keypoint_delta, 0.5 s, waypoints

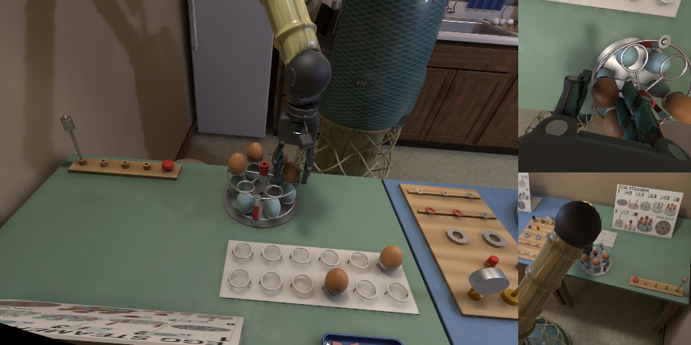R 105 430 556, 0 100 0, -97 0 24, 53. Base. Camera 541, 4 62 78, 100 -6 0

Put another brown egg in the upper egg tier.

R501456487 B500500500
